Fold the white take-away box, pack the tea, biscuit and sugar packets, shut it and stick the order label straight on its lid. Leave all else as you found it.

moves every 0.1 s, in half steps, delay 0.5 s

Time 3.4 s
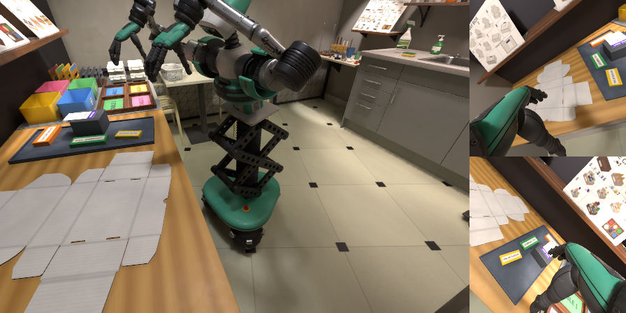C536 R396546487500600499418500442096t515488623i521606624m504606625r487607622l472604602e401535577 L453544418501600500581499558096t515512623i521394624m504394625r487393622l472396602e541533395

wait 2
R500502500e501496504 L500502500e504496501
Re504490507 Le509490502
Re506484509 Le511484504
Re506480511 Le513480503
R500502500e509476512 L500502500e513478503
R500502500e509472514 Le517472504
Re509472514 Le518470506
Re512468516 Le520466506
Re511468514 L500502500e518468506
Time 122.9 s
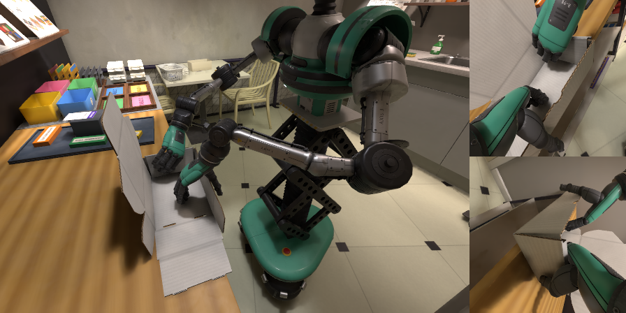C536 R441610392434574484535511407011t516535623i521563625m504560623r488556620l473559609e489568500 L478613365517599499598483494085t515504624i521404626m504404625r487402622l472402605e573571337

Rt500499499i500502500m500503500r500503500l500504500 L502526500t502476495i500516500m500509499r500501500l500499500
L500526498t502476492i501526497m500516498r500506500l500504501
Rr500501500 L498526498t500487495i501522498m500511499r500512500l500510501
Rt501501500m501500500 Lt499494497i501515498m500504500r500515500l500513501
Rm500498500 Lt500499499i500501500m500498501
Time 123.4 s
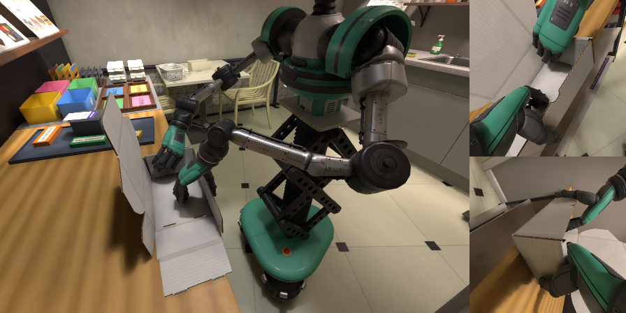C536 R442610392436574481535506407018t517531624i521565625m504562624r487558621l473560609e490568502 L476613365516599499598484494061t515485626i520409627m504411625r487408622l472408608e572571338

Lt500502500i500495501m500497501
Ri501499499 Lt499502501i500493502m500496501
Rt501501499 Lt499503501
Rm500498499 Lt499503500i500492501
Lt500503500i500491501
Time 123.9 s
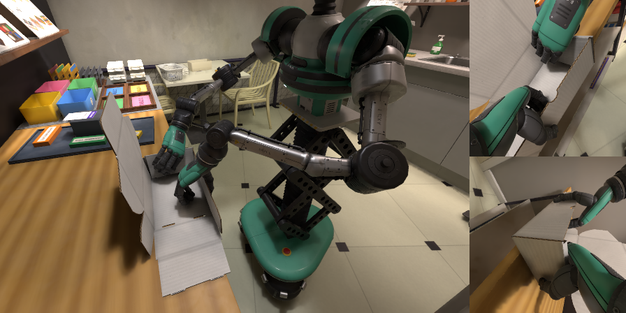C536 R442610392436574480535506407022t516529623i521568625m504565624r487561621l473564609e490569502 L476614365517598499598482494036t516478624i521427624m504426624r487419622l472418610e572571338

R498502500t498500501i499501501m500502501r500503501l500501501 Lm500496501
Rt498505500i499499500m500501501 L502518498t500502500
Rt499511497i499496499m500499500 Li500490501
Rt500510497i500495499
Rt500506499i500496500m500498500r500499500l500499500
Rt500501500i500499500
Rt500499501i500501501m500500501 Lt500501500
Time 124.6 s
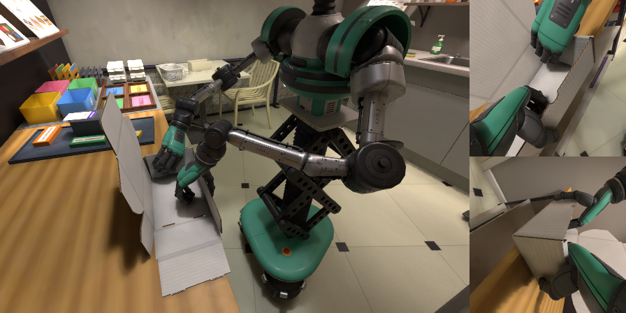C536 R442610392436574480535506407022t517530623i521568625m504564624r487561621l473565609e490569502 L476615365518598499598482494044t516486624i521428624m504425624r487425622l472422610e571571338

R500504498502500500500t500499500
R500510498504500501500t500499500i500501500 L504518499
R500514498507500503500t500501500i500499500m500499500r500498500l499498500
R502516498509502502500
R502516498509502502500t501501500 L504518499t500497500i500494501m500499501r500503500l500504500
